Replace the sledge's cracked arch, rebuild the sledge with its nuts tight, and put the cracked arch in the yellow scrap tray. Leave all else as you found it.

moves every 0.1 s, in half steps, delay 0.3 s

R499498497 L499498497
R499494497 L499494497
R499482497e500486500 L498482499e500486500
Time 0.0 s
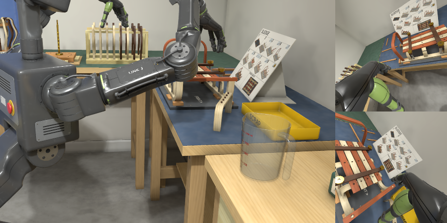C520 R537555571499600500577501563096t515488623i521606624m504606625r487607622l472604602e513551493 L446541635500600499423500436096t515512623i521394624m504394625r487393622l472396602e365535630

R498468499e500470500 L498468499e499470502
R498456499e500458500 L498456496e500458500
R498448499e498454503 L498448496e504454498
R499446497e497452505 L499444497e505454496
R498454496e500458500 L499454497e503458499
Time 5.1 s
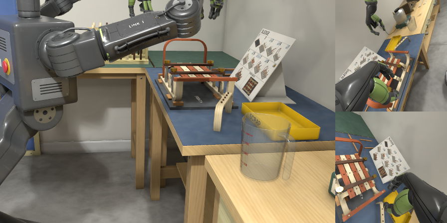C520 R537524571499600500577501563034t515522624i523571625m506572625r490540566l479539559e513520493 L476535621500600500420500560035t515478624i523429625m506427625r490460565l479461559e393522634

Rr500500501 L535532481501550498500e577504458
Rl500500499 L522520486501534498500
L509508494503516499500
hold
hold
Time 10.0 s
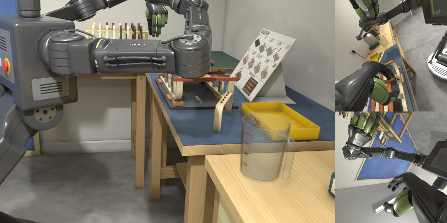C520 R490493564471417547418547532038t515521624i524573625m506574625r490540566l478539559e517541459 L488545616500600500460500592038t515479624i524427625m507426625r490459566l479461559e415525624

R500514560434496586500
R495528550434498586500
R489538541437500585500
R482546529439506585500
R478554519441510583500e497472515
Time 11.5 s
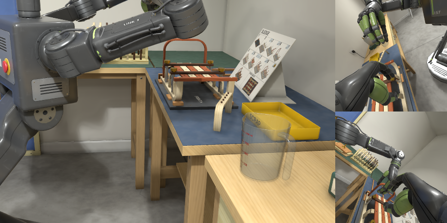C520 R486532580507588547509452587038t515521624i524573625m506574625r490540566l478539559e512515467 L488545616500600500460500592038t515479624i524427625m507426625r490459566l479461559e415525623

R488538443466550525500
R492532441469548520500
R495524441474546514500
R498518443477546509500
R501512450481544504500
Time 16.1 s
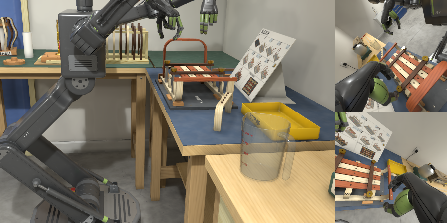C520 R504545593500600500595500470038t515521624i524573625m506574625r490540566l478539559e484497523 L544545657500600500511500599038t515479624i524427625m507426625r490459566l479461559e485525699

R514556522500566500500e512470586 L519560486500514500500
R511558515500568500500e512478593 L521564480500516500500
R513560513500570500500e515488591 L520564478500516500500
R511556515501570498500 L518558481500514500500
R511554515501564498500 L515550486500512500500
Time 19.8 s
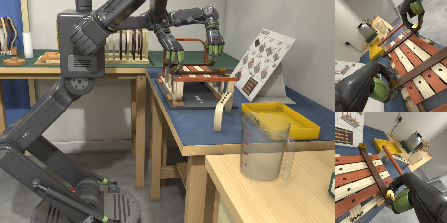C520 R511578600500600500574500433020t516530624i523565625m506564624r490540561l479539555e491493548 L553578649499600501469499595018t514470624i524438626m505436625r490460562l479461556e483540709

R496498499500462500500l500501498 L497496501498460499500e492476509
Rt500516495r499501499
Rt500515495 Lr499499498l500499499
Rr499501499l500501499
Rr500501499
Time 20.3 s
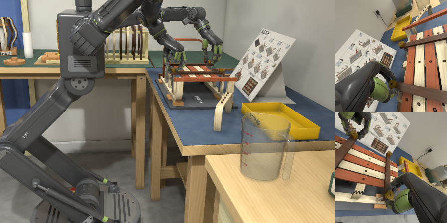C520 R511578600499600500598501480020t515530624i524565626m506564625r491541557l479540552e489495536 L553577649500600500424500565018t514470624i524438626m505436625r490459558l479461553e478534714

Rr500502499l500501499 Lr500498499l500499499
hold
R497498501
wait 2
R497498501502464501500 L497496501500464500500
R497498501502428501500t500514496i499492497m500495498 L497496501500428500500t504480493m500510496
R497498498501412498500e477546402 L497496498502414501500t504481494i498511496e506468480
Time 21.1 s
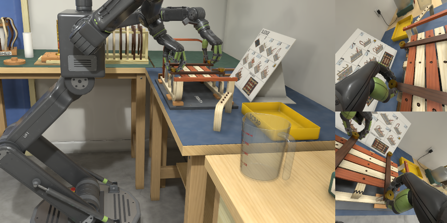C520 R511578600499600500598501479020t515530624i524565626m506564625r490543556l478542551e489495536 L553577649500600500424500565018t514470624i524438626m505436625r490457556l478459551e478535714

R496498499501410498500t501513497m500495499 L497496498502410501500
R496498499500410500500t501515496i499491498m500494499 L497496498500410500500t503482494
R498498499502418501500t501517495m500493498 L497496498501418498500
R498498499502424501500t501518494i498489497e482538456 L497496498501422498500
R497498501501426498500t501516495i498490497e493540468 L497496498500426500500
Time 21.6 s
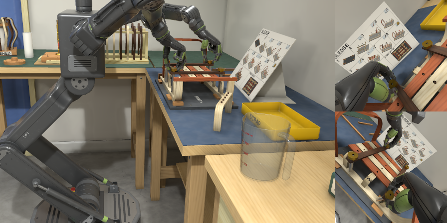C520 R510578600499600500589501546020t514530624i524565625m506565625r490543556l478542551e485505517 L553577649500600500400500503018t515470624i525438626m505436625r490457556l478459551e479528711

R499498502499426497500e511562476 L497496498499426502500
R499498502500428500500t501512497i499492498m500495498e525576485 L497498498499426502500
R499498502500422500500e533578498 L497498498500422500500
R497498501500414500500e541576514 L497498498502416501500e524504412
R497500501500410500500m500496499 L497498498501412503500
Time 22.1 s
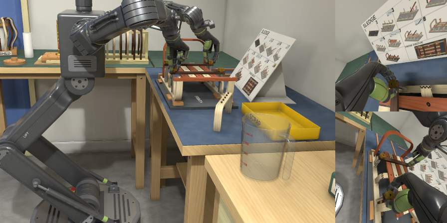C520 R511578600499600500531501595020t515530624i523565625m506564625r490543556l478542551e484523504 L554577649500600500428500431018t514470624i525438625m505436625r490457556l478459551e487524692

R497500501501410498500 L497498498499410502500
R497498501501412498500 L495498497499414502500t504483495i497510497
R496498502500434500500t500514496i499491497m500494498 L495498497499436502500
Rt500512497i499492498m500495498 L495498497499472502500e498506457
R497498501498494499500
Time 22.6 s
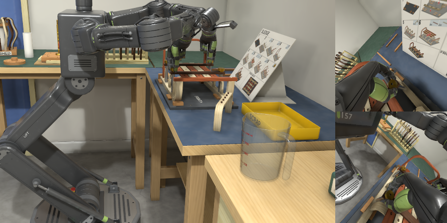C520 R511578600499600500451499587020t515530624i524565626m506565625r490543556l478542551e495536512 L554577649500600500501500400018t514470624i524438626m505436625r490457556l478459551e492529669

R497498501i499493498
Rt501513496 Lt503484495m500509496
Rt501506498i499497499m500498499 Lt501492498i499505498m500504498
R497498501501502498500t500499500i500501500m500501500 L494498498500502500500t499500500i500499500m500499500
R497496501501524498500t500498500i500502500m500502500 L494498498500524500500t500502500i500498500m500498500
R496496499500556500500t500496500i500504500m500504500 L496498499499556502500t500504500i500496500m500496500
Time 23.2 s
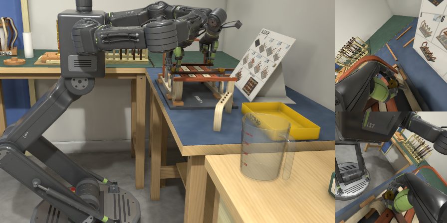C520 R511578600499600500441500581020t514530624i524564625m506564625r490543556l478542551e498536515 L554577649500600501513501401019t516470624i524437626m505436625r490457556l478459551e492529664

R494498501500576500500t500494500i500506500m500506500r500499502l500499502e462484457 L496498502497576501500t500507500i499493500m500494500r500502502l500501501
R496498502500582500500t501495500i500504500m500506500r500499504l500499503e458470459 L496498502498582499500t500505500i499493499m501495500r500501504l500501503
R498498503500584500500t501498500m500502500r500497505l501497504 L496498502500584500500i500497499m501498500r500503504l501502504
R498498503500584500500m500499500r500499506l501499505 L496500502499584502500m501501500r500501506l501501505e482506582
R496498502500582500500r500500504 L498498503499582502500i500501500r500500504
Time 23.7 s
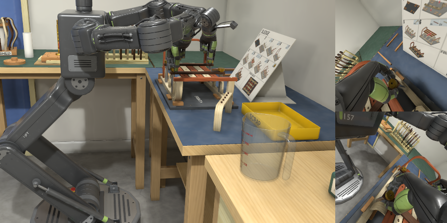C520 R511578599499600500480500598032t514524624i524570626m506571625r490542557l478541552e490533506 L554577648500600500470501404032t515476624i523430626m505429625r490458557l478459552e490524680

R496498502500580500500r500500504l500500503 L498498503500580500500i500501500r500500504l500500503
R498496503500580500500r500500502e503466514 L496498502500580500500
R499496502500582500500r500500502l500500502e511452530 L496498502498580499500r500500502l500500502
R499498502500584500500r500500501 L498500503498582499500
R498498503500586500500e532450563 L498498503499582502500r500500501
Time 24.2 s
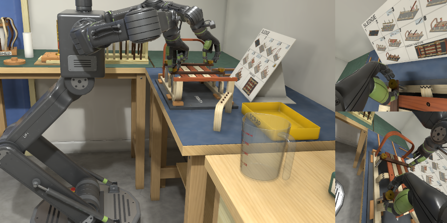C520 R510578600499600500554501584033t515523624i524571626m506571625r490541565l478539558e485525504 L553577649500600501412500453033t515477624i524429625m506429625r490460564l478461558e484525701

R498498503500586500500 L499498502499584502500
R498498503500586500500 L499498502500584500500
R499498502500584500500e532454595 L498500503500584500500e493530517
R499498502499586502500 L499498502498584499500
R499498502499586502500 L499496502498586499500
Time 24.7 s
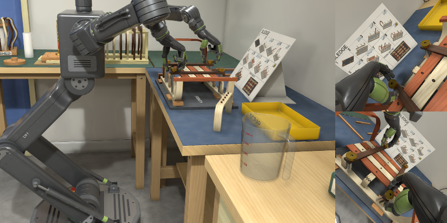C520 R510578600499600500598500521033t515523624i524571626m506571625r490541566l478539560e493512521 L553577649499600500404499530033t515477624i524429625m506429625r490460566l478461559e479533713

R497498501499586502500 L499500502500588500500e523528470
R497498501500592500500e504470585 L498500499501592498500
R497500501500592500500e488454584 L499496497501592498500
R498498499498576499500e482458568 L497496498500578500500
R498496499500558500500e482470548 L497498498500560500500
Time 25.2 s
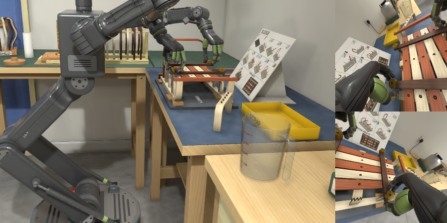C520 R510578600499600500582501443033t515523624i524571626m506571625r490541566l478539560e498504545 L553577650499600500455499589033t515477624i524429625m506429625r490460566l478461559e483540708

R498498499500552500500e484478538 L498498499501552498500
R498498499500550500500 L498498499501552498500
R498498499500542500500 L498498499501542498500
R498498499500522500500 L497498498500522500500
hold
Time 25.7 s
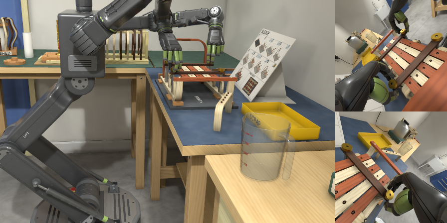C520 R510578601500600500532500405033t515523624i524571626m506571625r490541566l478539560e494496558 L553577649500600500518500598033t515477624i524429625m506429625r490460566l478461559e492540688

R497498501
hold
hold
hold
L498500499
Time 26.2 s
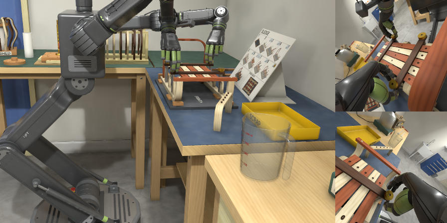C520 R510578600500600500518500402033t515523624i524571626m506571625r490541566l478539560e495496559 L553577649499600500532501595033t515477624i524429625m506429625r490460566l478461559e493539681

R500500500 L497500498
hold
R498498499
hold
Rt500504500i500496500m500497500 Lt500497500i500503500m500504500
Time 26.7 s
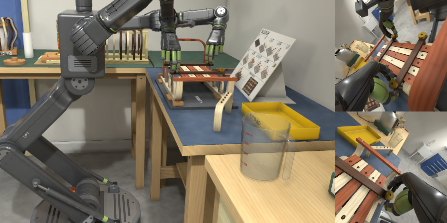C520 R511578600500600500518500402033t515523624i524571626m506571625r490541566l478539560e495497559 L553578649499600500532500595033t515477624i524429625m506429625r490460566l478461559e493539681

Rt500512500i500487500m500488500 Lt500489500i500511500m500512500
Rt500512500i500487500 L494498501t500489500i500511500m500512500
R498498499500498500500t500501499i500499499m500500499 L494498501500498500500m500506499
R499498502500496500500t501506497i499499498m500500498r500500499l501500499 L496498502500496500500t501496499i500501499m500503498
R499498502500478500500t502512496i498497498m500497498r500500497l501500497 L496500502501478498500t501490497i499502499m500505497r500500498l501500498
R497498501500458500500t502514496i499495498m500495498 L496500502501456498500t502485495i499505498m499507496r500500497
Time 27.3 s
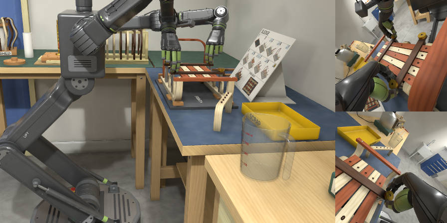C520 R511578600500600500519500402021t515528625i525563626m506564626r490541566l478539560e495496559 L553577649499600500532500595021t515473625i524437626m507437627r490460566l478461559e493539682

R497496501500446500500i499494498m500494498r500500497l501500497 L494498501500446500500i499506498m499508497r500500497l501499497
R497496498500444500500t499509498i499496499m500496499r500500497e492492473 L496498499499444502500r500500497e472504573
R497498498500434500500t499508498r500500497l500500498 L496498499500432500500r500500497l501500498
R497498498500418500500r500500497l500500498 L496498499500416500500r500500497l500500498e458478575
R497498498502410501500t499510497i500495499m500495498l500500498 L496498499498408499500r500500497l500500498
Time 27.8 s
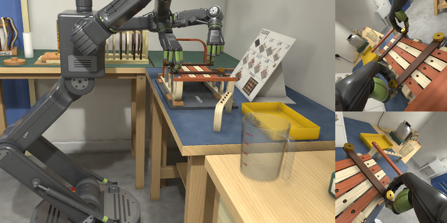C520 R511578600499600500554500416020t516529624i524564625m506565625r490540562l479539556e494495554 L553578649500600501495499600020t514471624i524436625m506437626r490460563l479460556e488541700

R497498498503412499500m500496498r500501497l500501498e489512417 L496498499498410499500
R497498498501416498500t498511497m500495498l500501498 L496498499500414500500t503487497i499507498r500499497l500499498
R497498498500418500500t498513496i499494498m499494498 L497498498500418500500
R498498499500418500500r499501499l500501499 L497498498500418500500
R498498499502418501500e477546406 L495498497500416500500r499499499l500499498e508468478
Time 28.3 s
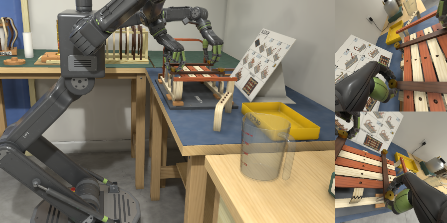C520 R511578600500600500598500479020t516530624i524564625m507565625r490541558l479540552e491498535 L553578649500600500425499566019t514471624i524436625m506437626r490460558l479460553e478533714

R498498496502420501500i499495499r500501499l500501499 L495500497501418498500
R498498496500420500500r500501499 L497500498501420498500
R499498497500422500500 L497498498502420501500t503488496i498507498m500509496r500498499
R499498497502424501500e480540455 L497498498502420501500
R500498500502424501500 L497500498500422500500
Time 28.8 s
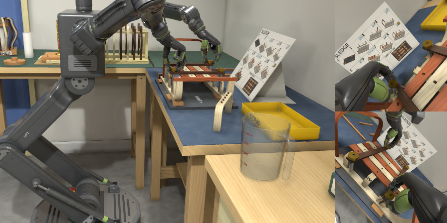C520 R510578600499600499585501553019t515530624i524564625m506565625r490542556l478542551e485510512 L553577649500600500400500495019t514470624i524436625m506437626r490458557l478458551e480524708

R500498500502426501500e506554477 L497498498500424500500
R500498500502426501500e520576485 L497498498502422501500
R501498498502420501500t498510498i499495499e534584504 L498498496502418501500
R503498499500414500500t498508498i499496499m501495498e544582521 L498498496502414501500
R502498501499412502500t498511497i499495498m501494498e549572534 L497498498500412500500
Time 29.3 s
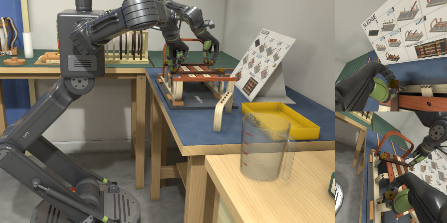C520 R510578600500600500530500595019t515530624i524564625m506565625r490543556l478542551e484524503 L553577649500600500428500430020t516471624i523436625m506437625r490457556l478458550e487522691

R499498502499412502500t498513496i499494498 L498498499500412500500
R499498502500412500500 L498498499500412500500
R498498503500436500500m499493498 L497498498500438500500
R498498503499472502500t499512497 L497498498500472500500
R498498503
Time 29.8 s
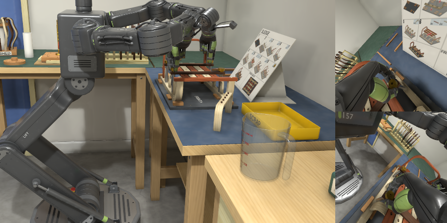C520 R511578599500600500451500587019t515530624i524564625m507565625r490543556l478542551e496539512 L553577649500600500501500400020t515471624i523436625m506437625r490457556l478458550e492528669

L496498499500500500500
hold
Rt499511497i499496499m500494498 Lt501489497m500506498
Rt499505499i500498500m500497499 Lt500495499i500503499m500503499
R498498503500502500500t500499500i500501500m500501500 L498498499500504500500t500501500i500499500m500499500
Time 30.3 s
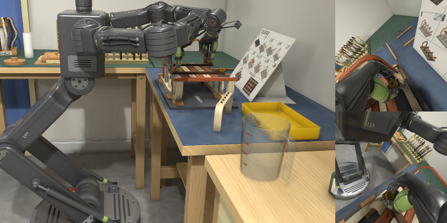C520 R511578600499600500441500581020t515530624i524563625m506565625r490543556l478542551e498540515 L553577649500600500513500401020t516471624i523436625m506437625r490457556l478458550e492529665

R498498503500526500500t500497500i500502500m500503500 L498500499500526500500t500503500i500498500m500498500
R498498503500560500500t500496500i500505500m500505500 L497500501500558500500t500505500i500496500m500496500
R496498502500578500500t500495500i500506500m500505500r500498502l500499501 L496496502500578500500t500504500i500497500
R496498502500582500500m500503500r500498506l501498505e458474455 L496496502498584499500t500502500m500498500
R497498501500584500500t500498500l500499504 L498496503498584499500
R496496502500588500500l500499503 L498498503500586500500i500499500m500497500r500501502l500501501
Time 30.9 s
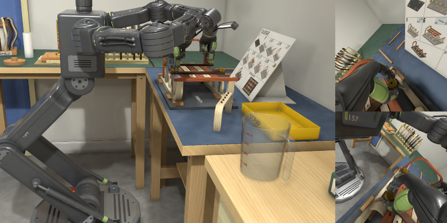C520 R511578600499600500474500597030t515525624i524569625m506570625r490542556l478541551e493539508 L553578648500600501476501403029t516476624i524431625m506432626r490457556l478458550e491526676

R496498502500586500500r500500502l500500502 L496498502500586500500t500501501r500502506l501502505
R496498502500584500500r500500502e494470501 L496498502499584502500r500501504l500501504
R498498503500586500500r500500502l501500502 L498498503499584502500t499501500r500502506l500500504
R499498502500588500500r500500502e521458536 L498498503500586500500l500501504
R499498502500588500500r500500502l500500502 L498498503498586499500
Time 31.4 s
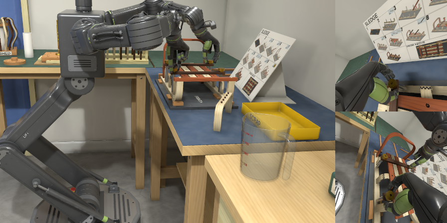C520 R511578600499600500551500586033t515523624i524571625m506571625r490540563l478540556e486531503 L553577648500600500413500450033t516477625i524430625m506429626r490458560l478460554e485524698

R498496503500590500500r500500502e541450572 L498498503498586499500r500500502l501501503
R498496503500586500500l500500501 L498498503500584500500r500500502
R499498502500586500500 L499498502500584500500
R499498502499586502500e536464595 L499498502499584502500
R499498502499586502500l501499501 L499498502500586500500
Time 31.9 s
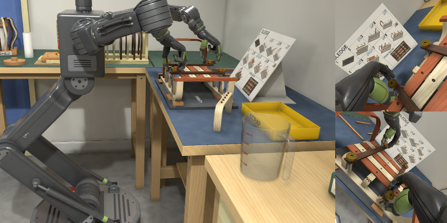C520 R510578600500600501598500521033t515523624i524571625m506571625r490540566l478540559e495519518 L553577649500600501404500529033t515477624i524430625m506429626r490460566l479461559e479531713

R496498502499586502500e510448592 L499498502500586500500e518530481
R496500502499588502500e490428593 L500500500500588500500
R497496501498592499500e479428590 L498496499500594500500
R498496499500584500500e477444576 L497498498498586499500
R500498500500566500500e481464555 L497498498499568497500
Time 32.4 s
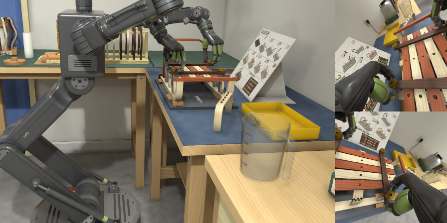C520 R511578601499600500582501443033t515523624i524571625m506571625r490540566l479539560e499506543 L553577649499600501455499589033t515477624i524430625m506429626r490460566l479461560e482540710

R498498499500554500500e482474544 L498498499501556498500
R498498499500550500500 L498498499503550499500
R498496499500548500500e500498524 L498496499501548498500
R498500499500532500500 L498496499500534500500
R498498499500512500500
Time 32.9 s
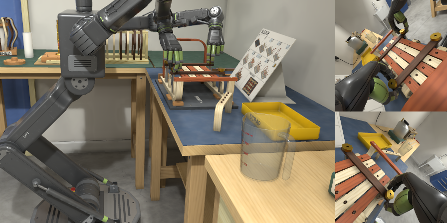C520 R511578601500600500532500405033t515523624i524571625m506571625r490540566l479539560e495496557 L553577649499600500518500598033t515477624i524430625m506429626r490460566l479461560e491540691

hold
L494498501501500498500
hold
hold
R501500498t500504500i500497500m501497500 Lt500497500i500504500m500504500
